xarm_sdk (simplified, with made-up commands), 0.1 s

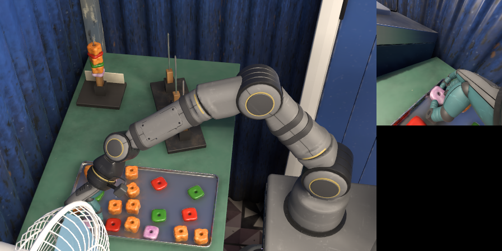R 582 157 782, -11 39 -92, 96 27 0, 17, tips 14 18 90, 14 58 91, 6 36 61. Base. Camera 260 753 1814, 10 -67 -74, -99 -14 0
arm.set_servo_cartesian([582.3, 156.6, 781.5, -180.0, -23.8, 105.4])
arm.set_gripper_position(179)
arm.move_thumb(14.3, 17.7, 89.8)
arm.move_index(14.1, 58.4, 90.9)
arm.move_middle(5.6, 36.2, 60.7)
base.move(0.0, 0.0, 0.0)

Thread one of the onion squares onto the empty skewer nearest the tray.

arm.set_servo_cartesian([580.3, 153.2, 794.1, -179.9, -23.8, 105.4])
arm.set_gripper_position(10)
arm.move_thumb(14.3, 21.3, 88.9)
arm.move_index(15.1, 53.6, 89.9)
arm.move_middle(5.6, 36.1, 58.0)
base.move(0.1, 0.0, 0.0)
